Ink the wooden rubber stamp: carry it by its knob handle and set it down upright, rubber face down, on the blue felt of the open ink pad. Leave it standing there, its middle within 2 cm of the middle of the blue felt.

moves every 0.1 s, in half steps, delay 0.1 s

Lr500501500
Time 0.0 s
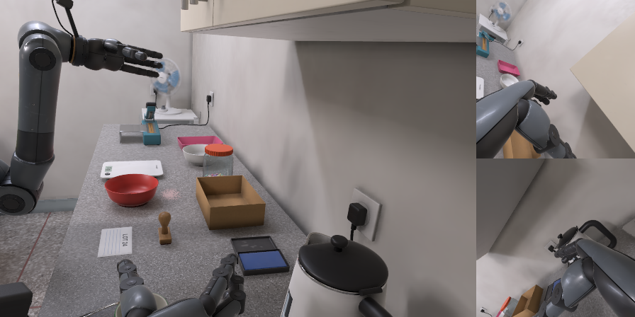C519 R488563329492508599600504508096t517487622i529606624m506607625r482607621e388603275 L449511453599513493494490401096t517513622i529394624m506393625r482393621e377590430

L501506496501500504500t500499500i500501500r500504500
L504518488505498509500t500492502i500504501m500502500r501506500
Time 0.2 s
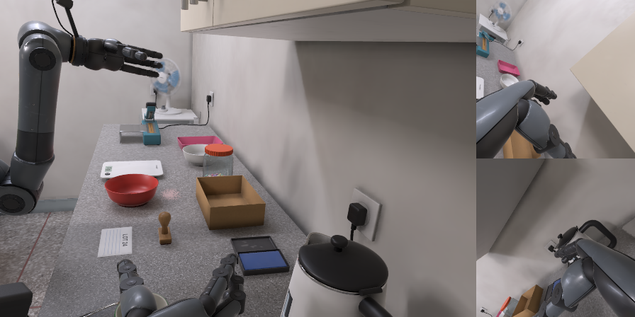C519 R488563329492508599600504508096t517487622i529606624m506607625r482607621e388603275 L449512452599514493494490401096t517512622i529395624m506393625r482395621e377590430

L507534481508498515500t500498501i500502501m500503500r500502500
L508548475510496524500t500496501i500505501m500505500r500503500
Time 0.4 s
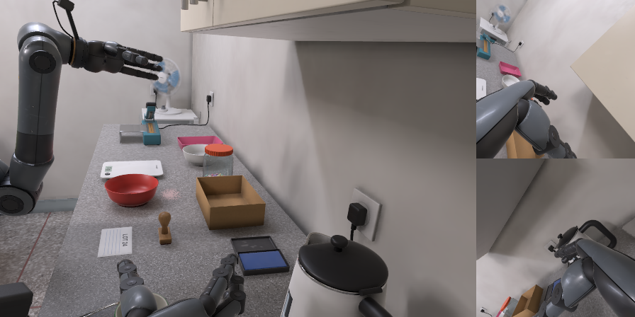C519 R488563329492508599600504508096t517487622i529606624m506607625r482607621e388603275 L450515450598520495496493400096t517508623i529397624m506395625r482398621e376591429

L508558473514496528500t500495500i499507500m500505500r500505500
L510566473515496531500m500505500e480510509
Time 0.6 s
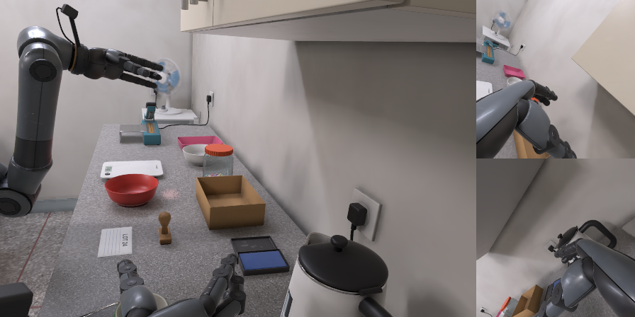C519 R488563329492508599600504508096t517487622i529606624m506607625r482607621e388603275 L451522447595530498498497400090t517506624i528401625m506398625r483400621e374592430

L510570475513496532500t500495500i500504500m500505500r500505500e480510511
L510570475513496532500t500495500i500504500m500506500r500505500
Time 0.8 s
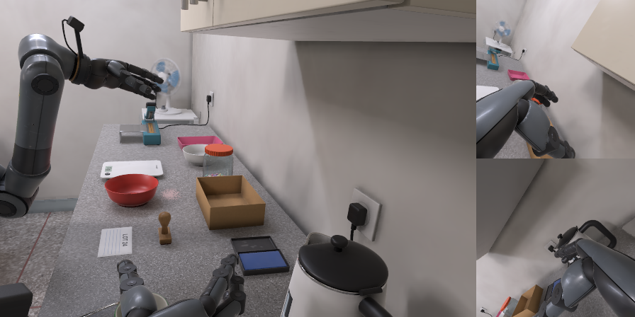C519 R488563329492508599600504508096t517487622i529606624m506607625r482607621e388603275 L452530445591542501500503400084t517503623i528404625m506401625r483403621e372593431

L510572477515496533500t500494500i499506500m500505500r500505500
L510572477515496531500t500494500m500505500r500505500
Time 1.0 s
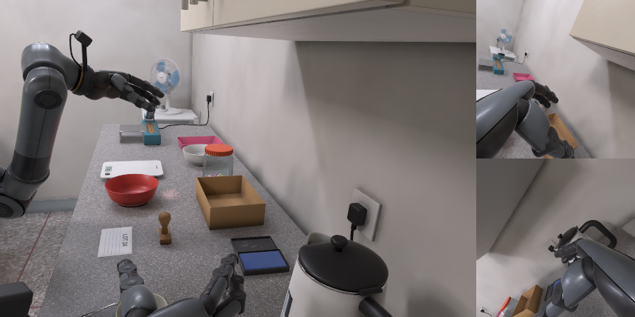C519 R488563329492508599600504508096t517487622i529606624m506607625r482607621e388603275 L453538442585552506501509400077t517499623i528408625m506405624r483407621e370594431

L509572479513496530500t500494500i499505500m500505500r500505500
L509572481513496532500t500495500i500505500m500505500r500505500e493502507
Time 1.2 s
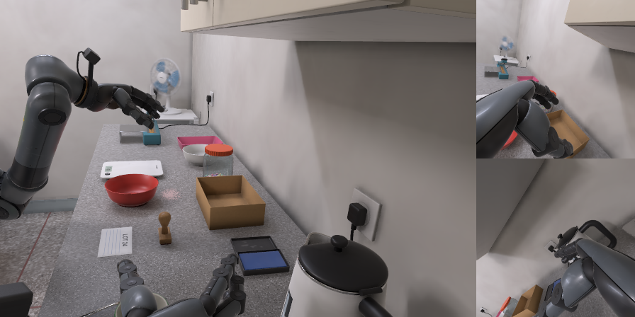C519 R488563329492508599600504508096t517487622i529606624m506607625r482607621e388603275 L453547440578561510502515401070t517496623i527411625m506408624r484410621e369595431

L511572481515496533500m500505500r500504500e495506495
L511572483515496533500t500497500m500501500e497514469
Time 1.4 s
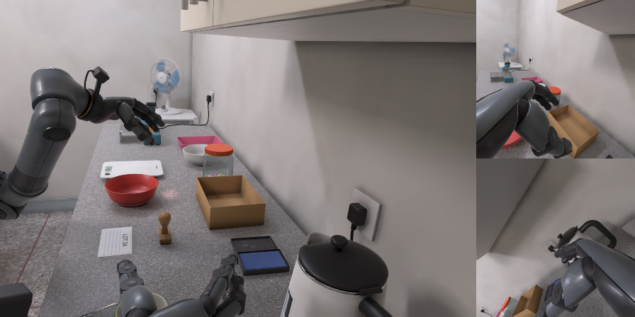C519 R488563329492508599600504508096t517487622i529606624m506607625r482607621e388603275 L454555438570570516501521402065t517493623i527414625m506411624r484413621e368596431

L511574483513496532500t500492500i500504500m500502500e497520455
L511574483513496530500t499500500i500500501m500502500e497514467
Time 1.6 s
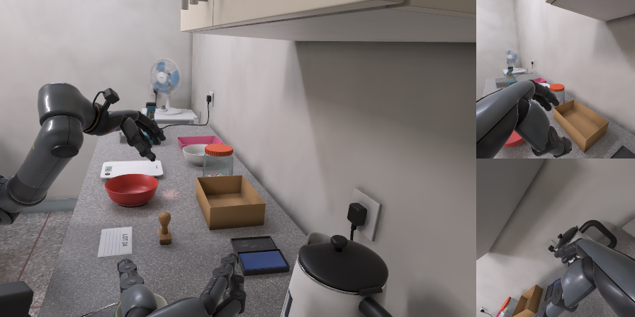C519 R488563329492508599600504508096t517487622i529606624m506607625r482607621e388603275 L455563437561577521500526403061t517491623i527415625m506411624r484413621e368598426

L510574485515496531500i500499500
L510576489515494533500t500504500
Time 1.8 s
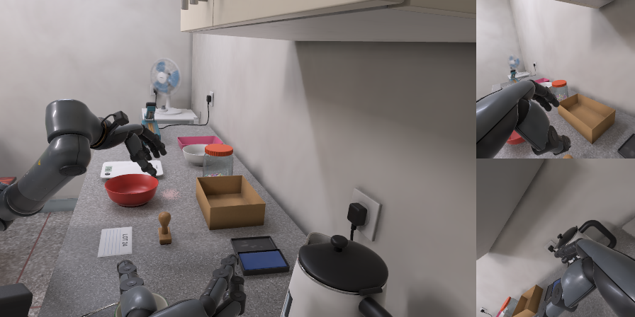C519 R488563329492508599600504508096t517487622i529606624m506607625r482607621e388603275 L456572435551582526498532405061t517491623i527415625m506413625r484413621e367599425

L509576491513494532500m500501500
L509576493513496530500
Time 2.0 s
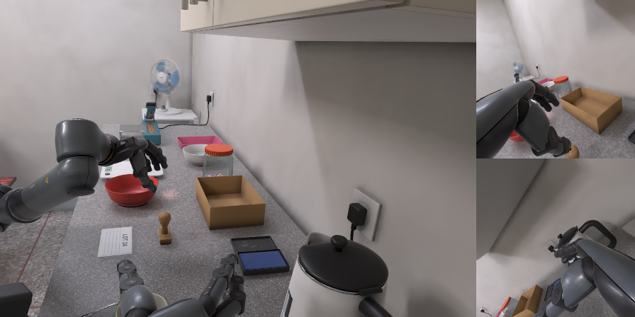C519 R488563329492508599600504508096t517487622i529606624m506607625r482607621e388603275 L457580434540586532497536407062t517492623i527414625m506413625r484413621e368599424

L509570495514496528500
L508562499512496526500e506496501
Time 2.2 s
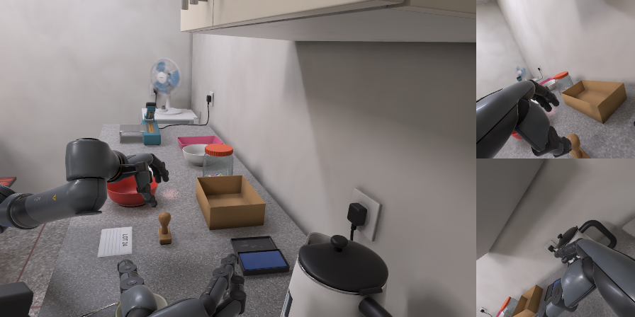C519 R488563329492508599600504508096t517487622i529606624m506607625r482607621e388603275 L458588434529588538494541409062t517492623i527414625m506414625r484413621e368599423

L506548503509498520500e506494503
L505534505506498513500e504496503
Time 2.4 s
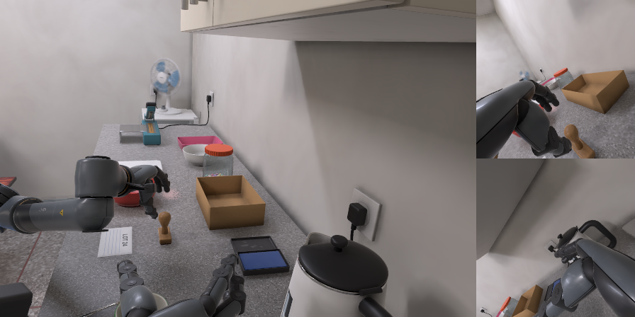C519 R488563329492508599600504508096t517487622i529606624m506607625r482607621e388603275 L458594434522588542491544411062t517492623i527414625m506414625r484413621e369598423

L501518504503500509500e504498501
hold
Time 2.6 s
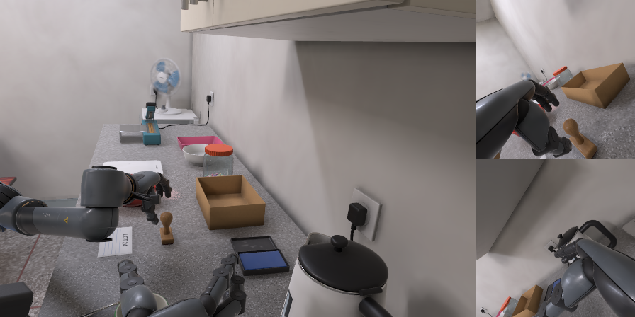C519 R488563329492508599600504508096t517487622i529606624m506607625r482607621e388603275 L459596434518588543490545411062t517492623i527414625m506414625r484413621e369598424

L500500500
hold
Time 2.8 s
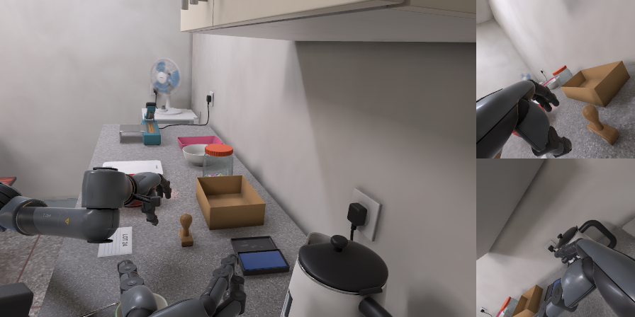C519 R488563329492508599600504508096t517487622i529606624m506607625r482607621e388603275 L458597434518588543489545411062t517492623i527414625m506414625r484413621e369598424

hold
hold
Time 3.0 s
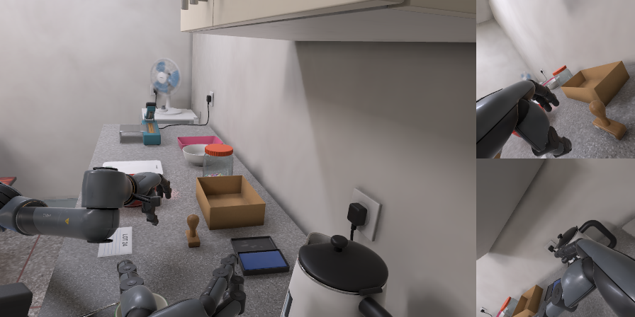C519 R488563329492508599600504508096t517487622i529606624m506607625r482607621e388603275 L459597435518588543489545411062t517492623i527414625m506414625r484413621e369598424

hold
L511484496
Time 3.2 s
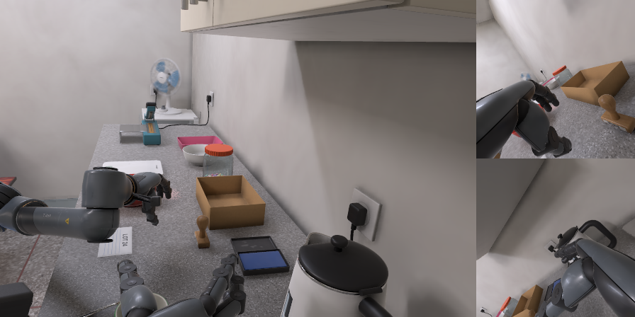C519 R488563329492508599600504508096t517487622i529606624m506607625r482607621e388603275 L459597435518588543489545411062t517492623i527414625m506414625r484413621e369598424

L526470492
L546468489
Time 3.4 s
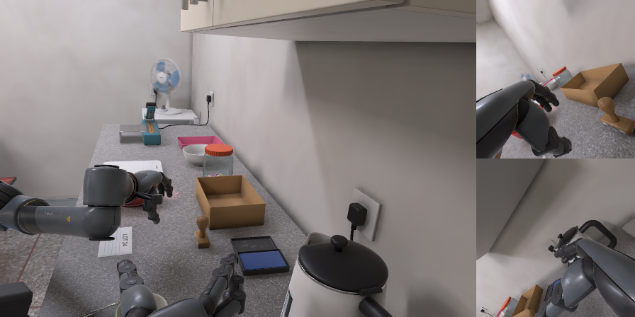C519 R488563329492508599600504508096t517487622i529606624m506607625r482607621e388603275 L461593434519588543489545411062t517492623i527414625m506414625r484413621e372596423

L567476486498498500500
L579490488
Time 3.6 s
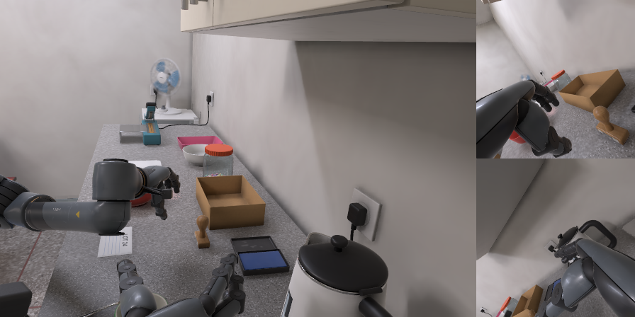C519 R488563329492508599600504508096t517487622i529606624m506607625r482607621e388603275 L468591432518589542490545411062t517492623i527414625m506414625r484413621e379593420

L578508494
L564532506
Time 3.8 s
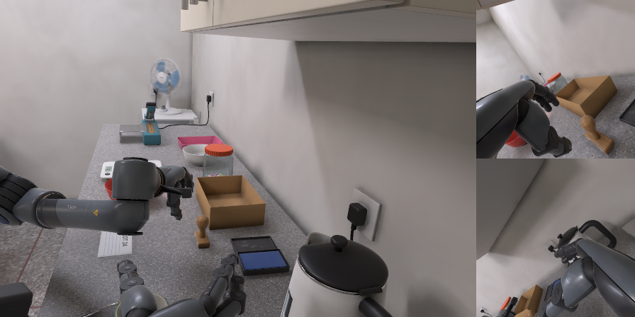C519 R488563329492508599600504508096t517487622i529606624m506607625r482607621e388603275 L477591431518589542490544411062t517492623i527414625m506414625r484413621e385588417

L548548518t500498500i500502500m500502500r500503500
L531552523t500495500i500503500m500501500
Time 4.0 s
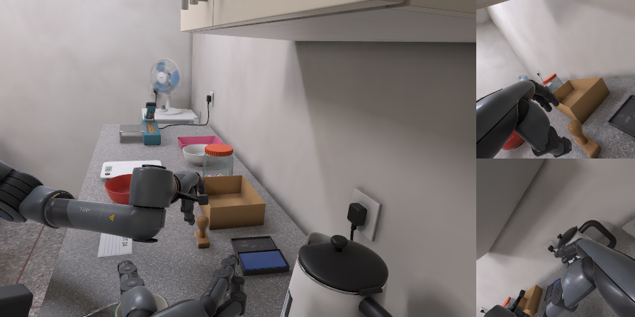C519 R488563329492508599600504508096t517487622i529606624m506607625r482607621e388603275 L483596432517589543490545411062t517492623i527414625m506414625r484414621e387586415

L517546523t500497500m500502500r500502500
L507536517t500495500i499505500m500505500r500505500
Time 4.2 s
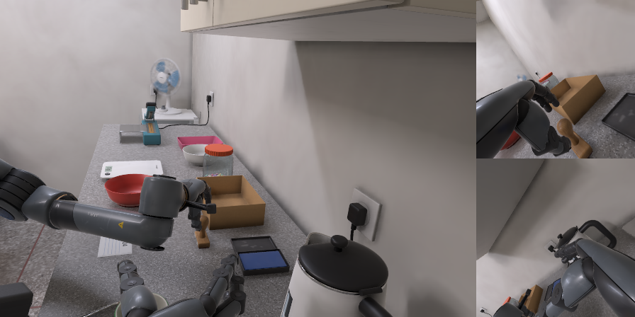C519 R488563329492508599600504508096t517487622i529606624m506607625r482607621e388603275 L485601435518589542490544411057t517489624i527417625m506415625r484416621e387585415

L502524512
L501512506t500498500i500501500m500501500
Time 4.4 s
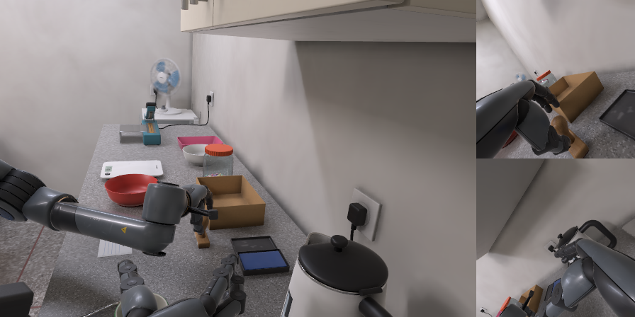C519 R488563329492508599600504508096t517487622i529606624m506607625r482607621e388603275 L486604436518589542490544411051t517487624i527420625m506419625r484419621e387586415

Lt500490499i500505499m500502499
Lt500499500i500501500m500502500
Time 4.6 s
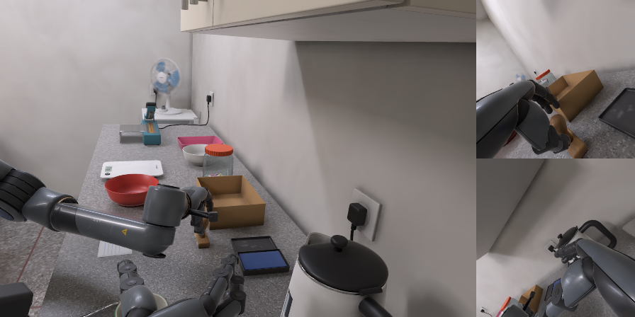C519 R488563329492508599600504508096t517487622i529606624m506607625r482607621e388603275 L486605436518589542490544411051t517486623i527420625m506419625r484420621e387586415

Lt500496500i500503500m500503500
Lt500500501r500503500
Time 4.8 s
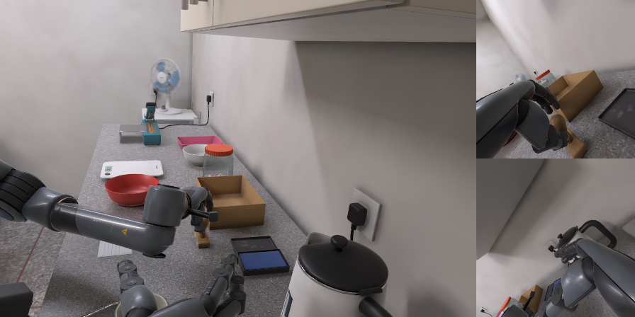C519 R488563329492508599600504508096t517487622i529606624m506607625r482607621e388603275 L486605436518589542490544411044t517482623i526422624m506421624r484420621e387586415

Lt500493500i499507500m500506500r501508500
Lt500489500i499511500m500511500r501512500
Li499511500m500512500r501512500
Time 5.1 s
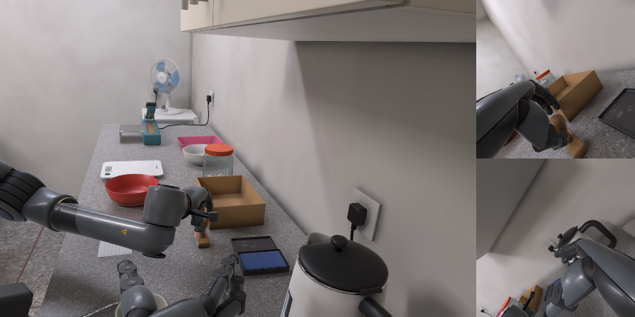C519 R488563329492508599600504508096t517487622i529606624m506607625r482607621e388603275 L486605436518589542490544411037t517479624i526426624m506425624r485426621e387586415

Lt500497500i500504500m500505500r500505500
Lt500501500m500499500r500504500
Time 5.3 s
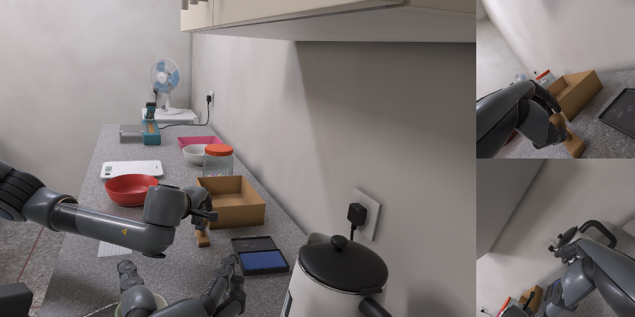C519 R488563329492508599600504508096t517487622i529606624m506607625r482607621e388603275 L486605436518589542490544411026t517474624i525433625m506431625r486433621e387586415

Lt500493498i500502499m500501499
Lt501486496i500507498m500503498
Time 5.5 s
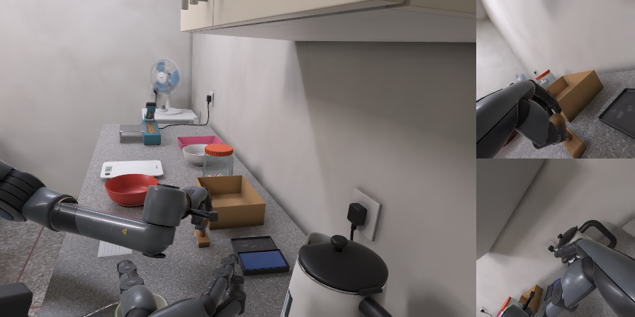C519 R488563329492508599600504508096t517487622i529606624m506607625r482607621e388603275 L486605436518589542490544411026t517474624i525432624m506431625r486435621e387586415

L500498500t501483495i499509498m500505498r500501500
L504488499500504500500
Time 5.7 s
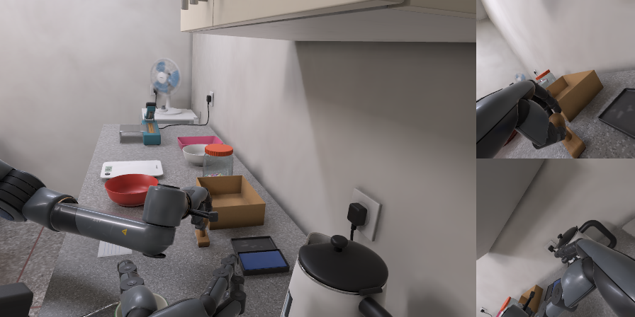C519 R488563329492508599600504508096t517487622i529606624m506607625r482607621e388603275 L486605436518589542490544411023t517472623i525433624m506431624r486436621e387586415

L509476495500510500500t502485496i499509498m500507499r500501500
L516472490500520500500r500502500
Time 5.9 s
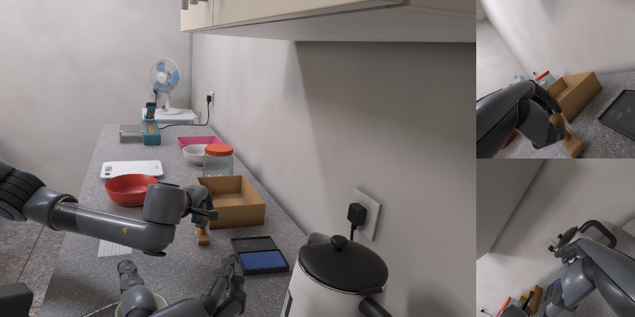C519 R488563329492508599600504508096t517487622i529606624m506607625r482607621e388603275 L487602436520589542487545411023t516471623i525433624m506431624r486436621e387586416

L523474485500530500500t503484496i499509498e492504525
L526480486500534500500m500507498e489502535
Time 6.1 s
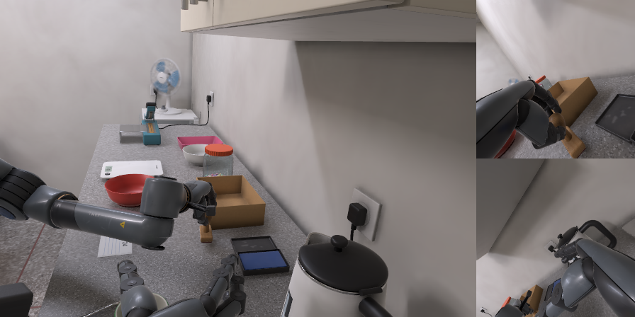C519 R488563329492508599600504508096t517487622i529606624m506607625r482607621e388603275 L489599434524589539477545413023t517472623i525434624m506431625r486438621e386586418

L528484486498536500500e487502534
L526488486498538500500e485504532
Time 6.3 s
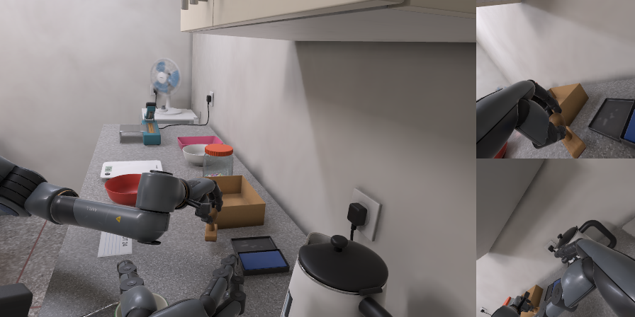C519 R488563329492508599600504508096t517487622i529606624m506607625r482607621e388603275 L493597433529589535465544417023t517471623i525433625m506431625r486438621e385586422

L524490488500540498500e481506529
L524490488500538498500e482504527
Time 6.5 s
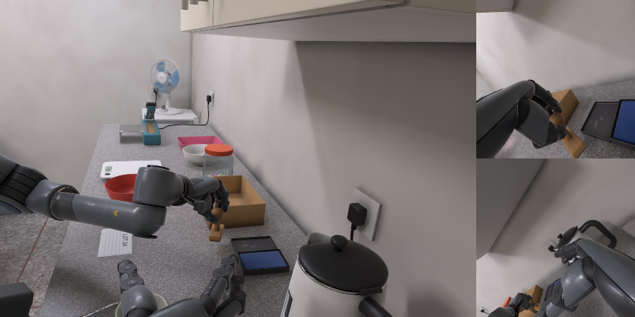C519 R488563329492508599600504508096t517487622i529606624m506607625r482607621e388603275 L496596431534589531453545424023t517471623i525433625m506431625r486438621e383587425

L524492488498538500500
L524494490498538500500
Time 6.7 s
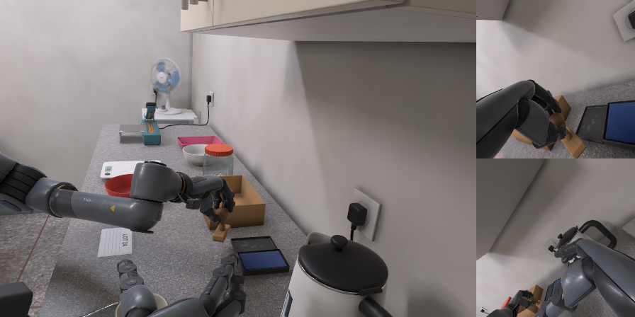C519 R488563329492508599600504508096t517487622i529606624m506607625r482607621e388603275 L499595429538589526443545431023t517471623i525433625m506431625r486438621e382587428

L524496492498538500500
L524496490498540500500
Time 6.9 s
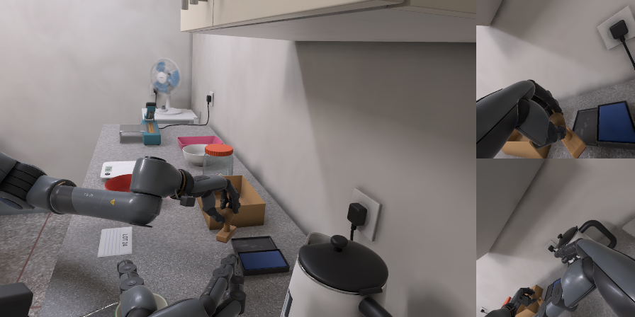C519 R488563329492508599600504508096t517487622i529606624m506607625r482607621e388603275 L501595428542589520433544440023t517471623i525433625m506431625r486438621e381587431

L524496490498540500500
L524496490500538500500
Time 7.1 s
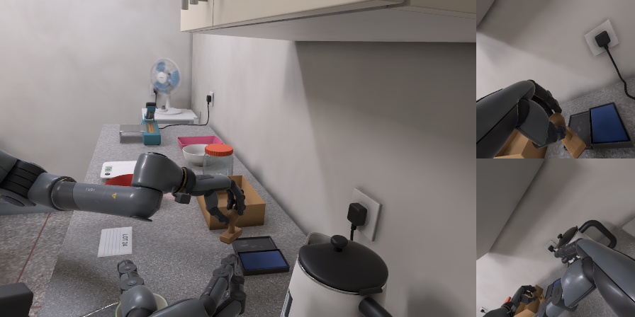C519 R488563329492508599600504508096t517487622i529606624m506607625r482607621e388603275 L504595426544589513425544451023t517471623i525433625m506431625r486438621e380586433

L526496490500538500500
L528498490498538500500
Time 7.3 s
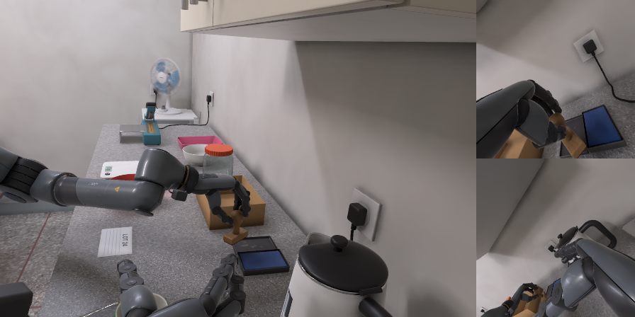C519 R488563329492508599600504508096t517487622i529606624m506607625r482607621e388603275 L507594425545589507419544462023t517471623i525433625m506431625r486438621e380584436

L528500490498538500500e506474527
L528500490498538500500e510468528
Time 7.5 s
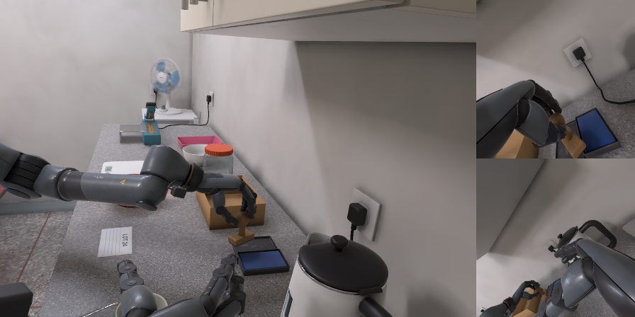C519 R488563329492508599600504508096t517487622i529606624m506607625r482607621e388603275 L510594423546589500414544474023t517471623i525433625m506431625r486438621e381582438

L528502490498538500500e515464523
L530502488498538500500
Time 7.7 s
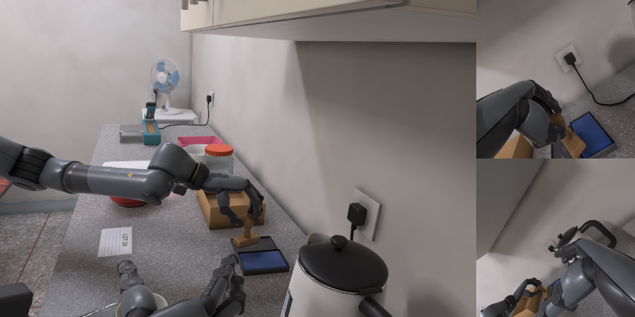C519 R488563329492508599600504508096t517487622i529606624m506607625r482607621e388603275 L513595421545589493411544487023t517471623i525433625m506431625r486438621e383578441

L532504489498538500500
L532508489498534500500
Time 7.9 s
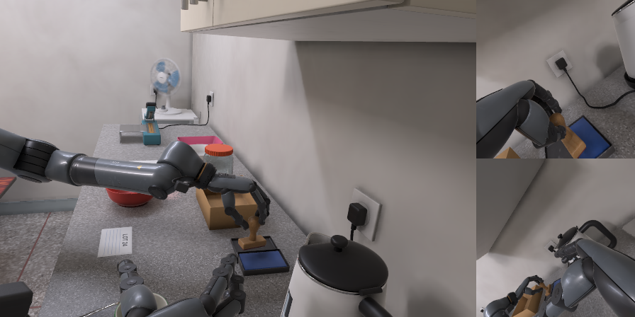C519 R488563329492508599600504508096t517487622i529606624m506607625r482607621e388603275 L517595419544589486410544501023t517471623i525433625m506431625r486438621e386573442

L528510490498528500500
L521512493500518500500
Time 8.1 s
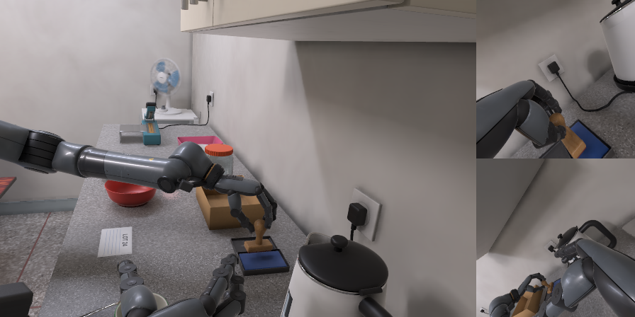C519 R488563329492508599600504508096t517487622i529606624m506607625r482607621e388603275 L520597418542589481411544510023t517471623i525433625m506431625r486438621e389567442

L515514496500510498500
hold
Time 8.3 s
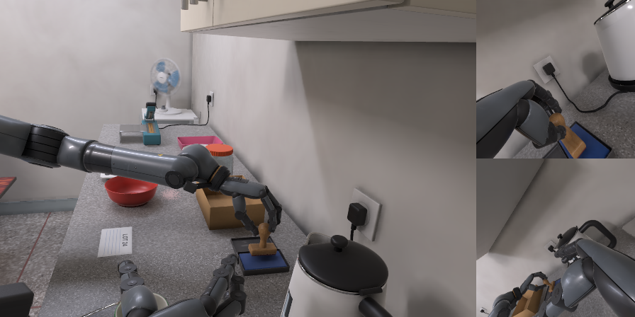C519 R488563329492508599600504508096t517487622i529606624m506607625r482607621e388603275 L522598417542589479412545514023t517471623i525433625m506431625r486438621e391565441

hold
hold
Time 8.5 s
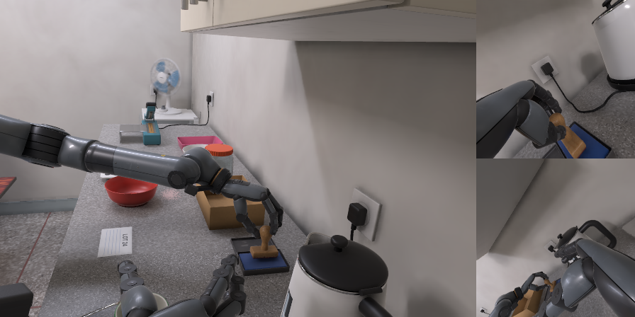C519 R488563329492508599600504508096t517487622i529606624m506607625r482607621e388603275 L522599417542589479412545515023t517471623i525433625m506431625r486438621e391565440

hold
L500500500
L499504496
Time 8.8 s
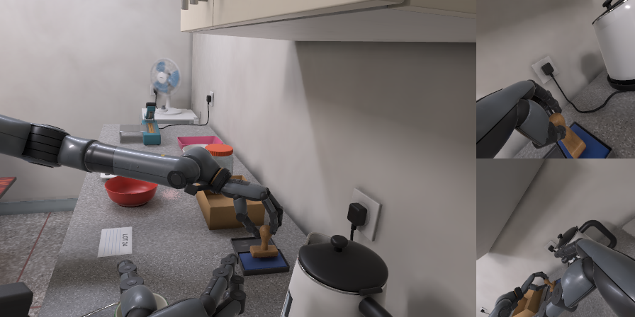C519 R488563329492508599600504508096t517487622i529606624m506607625r482607621e388603275 L522599417542589479412545514023t517471623i525433625m506431625r486438621e391565440

L497506493
L495506491
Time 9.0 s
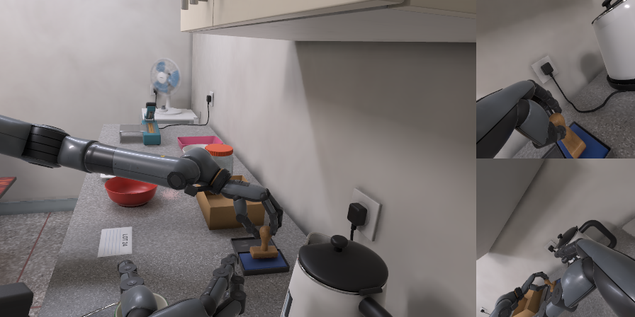C519 R488563329492508599600504508096t517487622i529606624m506607625r482607621e388603275 L522600417542589479412545514023t517471623i525433625m506431625r486438621e391566440

L495506493
L497506495
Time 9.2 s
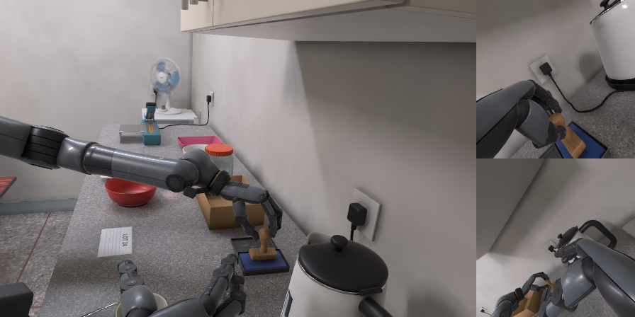C519 R488563329492508599600504508096t517487622i529606624m506607625r482607621e388603275 L521600416542589479412545514023t517471623i525433625m506431625r486438621e391566440

L500506500
L500506500
